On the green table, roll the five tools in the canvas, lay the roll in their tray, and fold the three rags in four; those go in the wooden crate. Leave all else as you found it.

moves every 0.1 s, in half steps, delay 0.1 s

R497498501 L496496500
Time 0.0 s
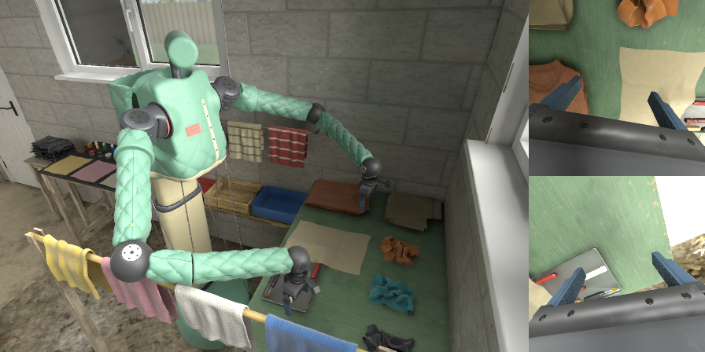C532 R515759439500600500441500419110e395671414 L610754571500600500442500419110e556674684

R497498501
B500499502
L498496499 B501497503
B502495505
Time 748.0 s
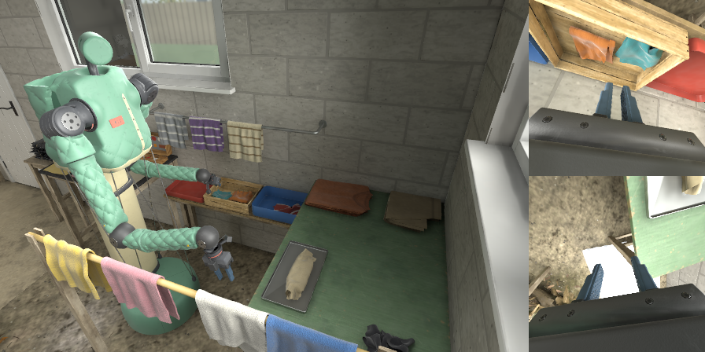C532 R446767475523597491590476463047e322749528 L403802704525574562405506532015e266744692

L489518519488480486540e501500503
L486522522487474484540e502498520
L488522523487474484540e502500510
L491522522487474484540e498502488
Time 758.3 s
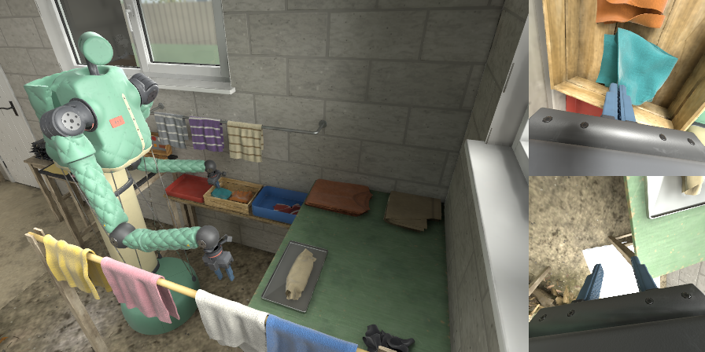C532 R446767475523597491590476463047e322749527 L395828736511596527464529411002e270745696

L495478481516500494500
L495480482516500494500e484494487
L496486489e488494502
hold
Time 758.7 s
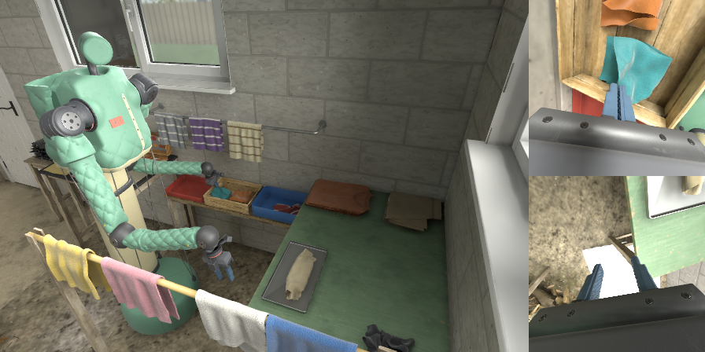C532 R446767475523597491590476463047e322749527 L394823732515591538466541415002e265743692

hold
hold
hold
L498498499
L496490494503500499500
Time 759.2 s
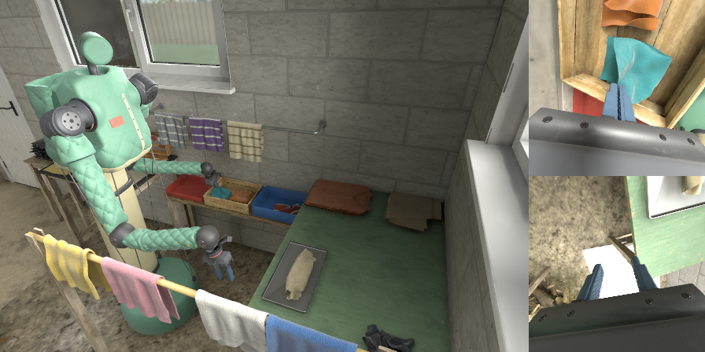C532 R446767475523597491590476463047e322749527 L394823732515592537466540415002e265743692

L494476484505500498500e489494500
L491464475506500496500e482488521
L493458471506500496500e482486523
L493460471506500496500e486492503
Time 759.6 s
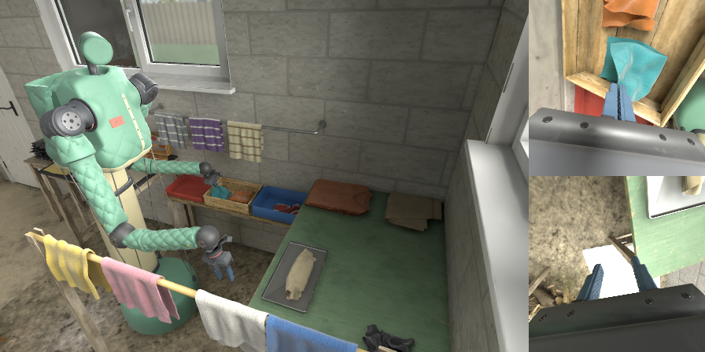C532 R446767475523597491590476463047e322750527 L393818728516590541466544417002e261741695

L495460472508500497500
L494460469507500499500
L495458467507500499500
L495458467504502500500
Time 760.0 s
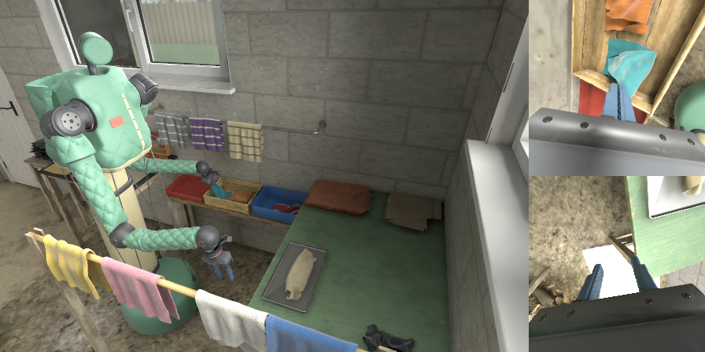C532 R446767475523597491590476463047e322750527 L392811723518588544467548419002e258740692

L495458465499506502500
L495460465496508505500
L496460463495508507500
L497460462495508507500
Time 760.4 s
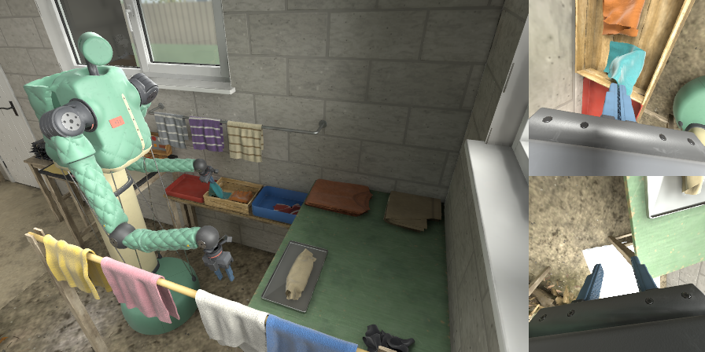C532 R446767475523597491590476463047e322750527 L391803716518588544464548420002e256739689

L500460461493508506500
L502460460492510508500
L504456456494510508500e516506524
L504456456495508507500e519508526
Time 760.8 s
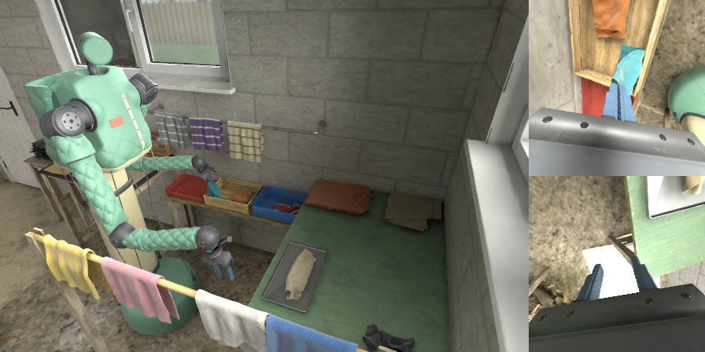C532 R446767475523597491590476463047e322750527 L391795707517590539457542421002e256739689

L504456456495508507500
L506458457492512508500
L510454452491518507500
L515456450489522504500
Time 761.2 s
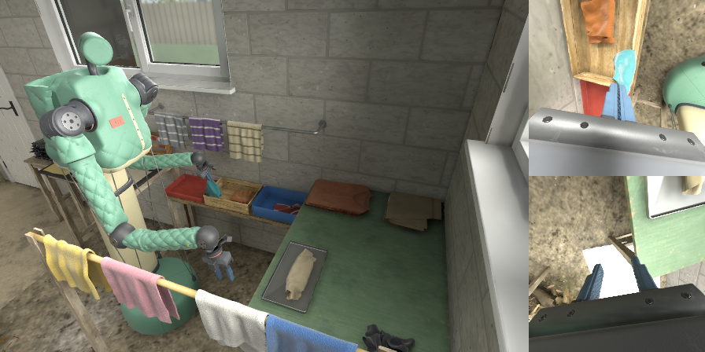C532 R446767475523597491590476463047e322750527 L392786697514593535449537422002e259740693

L520454448489526504500
L524454449489526504500
L528454445489526506500
L531454444489524506500
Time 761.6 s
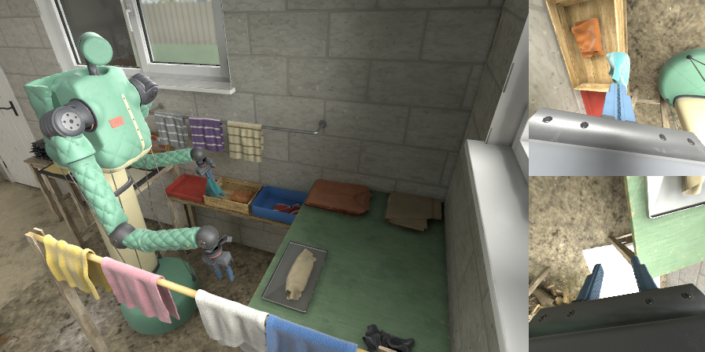C532 R446767475523597491590476463047e322750527 L397775685517596524433529431002e267744697

L532452440489524504500
L525460452492520503500
L513480475
L502494494
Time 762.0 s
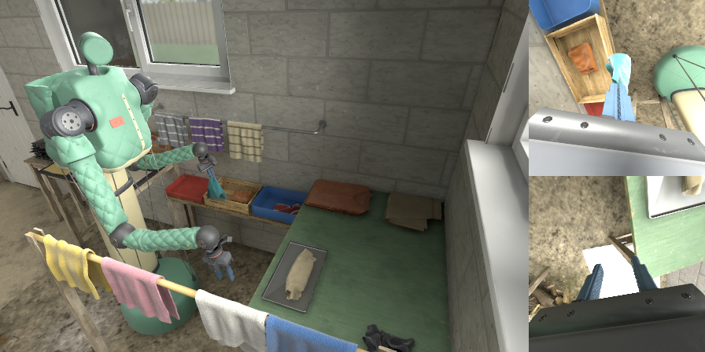C532 R446767475523597491590476463047e322750527 L402768675516597517423523440002e276748698

hold
hold
hold
hold
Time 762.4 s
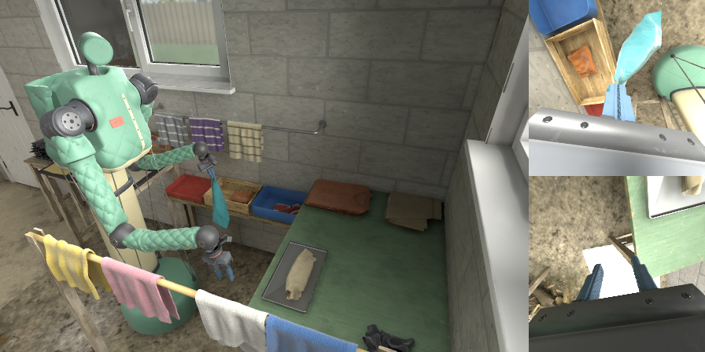C532 R446767475523597491590476463047e322750528 L403767674516597516423523441002e277748698

L499500502
hold
L498498504
hold
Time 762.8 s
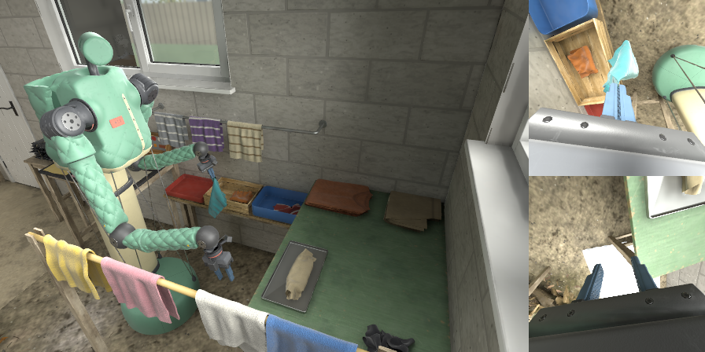C532 R446767475523597491590476463047e322750527 L403767674516597516423523441002e277748698

hold
L513480475495510502500
L529460447492522503500
L541450435494528499500e582530492
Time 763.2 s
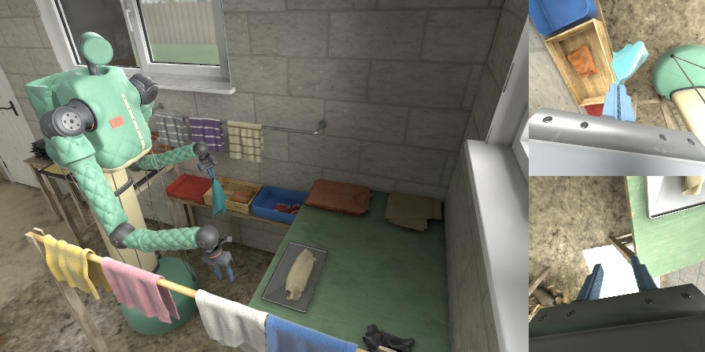C532 R446767475523597491590475463047e322750527 L405765671516598513420521444002e283751698

L546448433494528493500
L550448430496530489500
L551446428497530488500
L553448427497530488500
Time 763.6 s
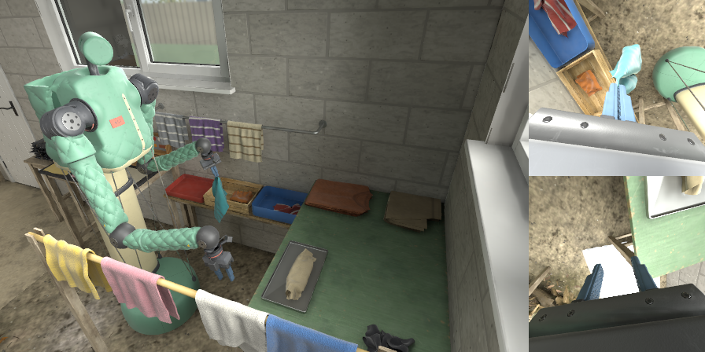C532 R446767475523597491590476463047e322750528 L414756658522597507412523459002e295754697

L557446422495530487500e600520480
L561448424494530489500e602518474
L561448424496530489500e604514471
L564446423497530488500
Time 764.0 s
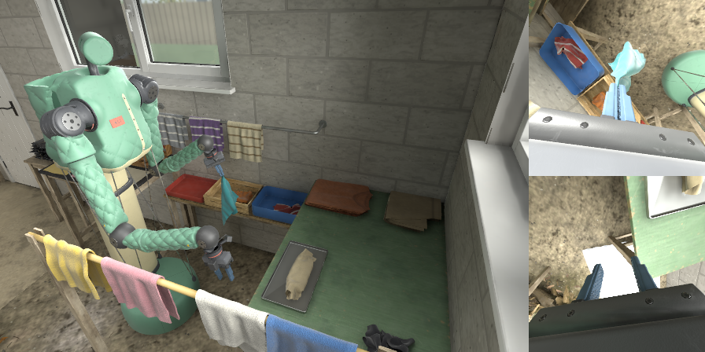C532 R446767475523597491590476463047e322750528 L427744641531595498407530480002e320759693

L560448426497528488500
L561448428497526486500
L564446427499522482500e597498466
L563448429500518480500e593496462
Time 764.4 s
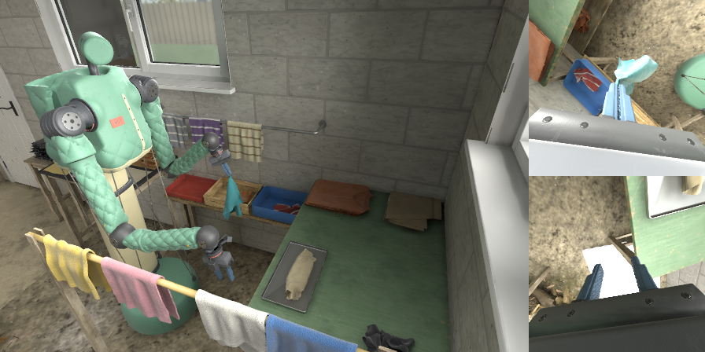C532 R446767475523597491590476463047e322750528 L439735627537592491407537496002e335759690

L564448427500518480500e592492463
L568448429502518481500e593488466
L569448432502518481500e593482466
L566450433502518481500e586482467
